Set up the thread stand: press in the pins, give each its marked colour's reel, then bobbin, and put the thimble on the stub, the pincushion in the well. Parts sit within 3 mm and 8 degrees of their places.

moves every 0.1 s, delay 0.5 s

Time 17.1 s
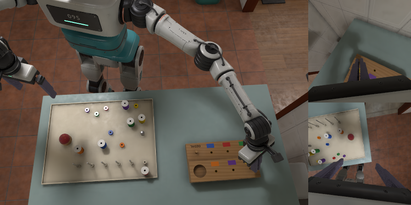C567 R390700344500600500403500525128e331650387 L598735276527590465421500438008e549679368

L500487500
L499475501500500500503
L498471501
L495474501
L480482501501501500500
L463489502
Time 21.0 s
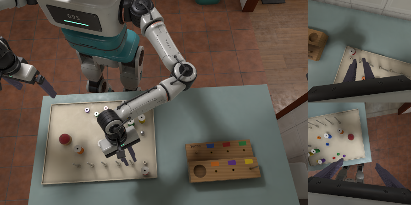C567 R390700343500600500403500525128e331650387 L477738283516594470411500454023e526681349

hold
L500500500500500500477
hold
hold
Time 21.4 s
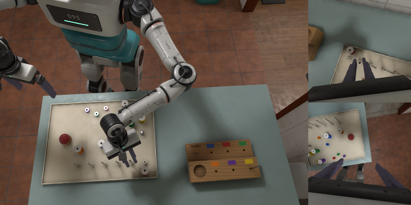C567 R390700343500600500403500525128e331650387 L477744283516594470411500453023e526684350

hold
hold
hold
hold
hold
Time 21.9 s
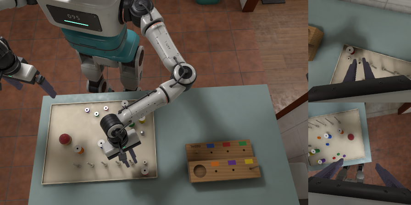C567 R390700343500600500403500525128e331650387 L477744283516594470411500453005e526684350

L500489500
L502477500
L512467499
L525465498
L539471497500499500500
L549481497500498500500
L553489496
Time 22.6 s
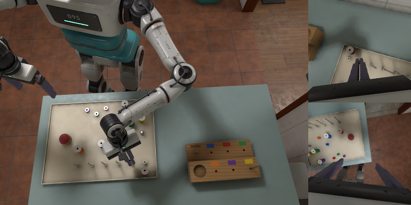C567 R390700343500600500403500525128e331650387 L477741283516594470411500454005e526682350

L555493495500499500500
L555497496500498500500
L555499496e520497518
L555500495500499499500e517496517
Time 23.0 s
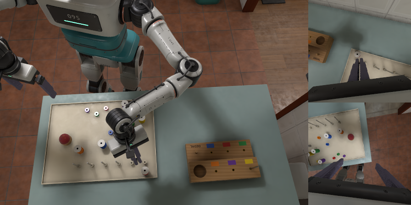C567 R390700344500600500403500525128e331650387 L493727282516594470412500452005e534678355

L555499495500498499500
L555499496
L555499496
L556500496499498500500
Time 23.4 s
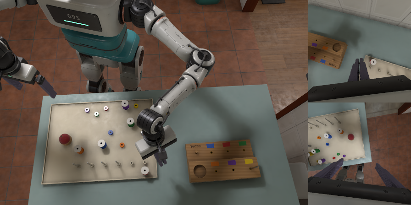C567 R390700344500600500403500525128e331650387 L514725281516594470413499451005e544677363

L555500496
L555500495500498499500
L555501495
L552503495499499499500
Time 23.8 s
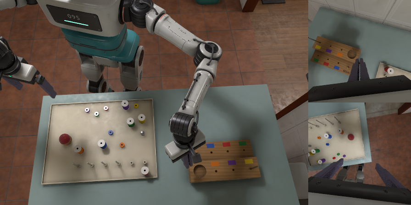C567 R390700344500600500403500525128e331650387 L541725278517594471414500449005e549677369

L547505496499499499500
L532508497
L516509497
L506506498500499499500
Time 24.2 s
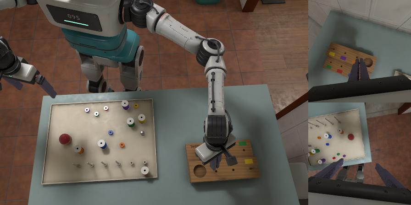C567 R390700344500600500403500525128e331650387 L563725277518594472415500447005e550676369

hold
hold
hold
L500502501
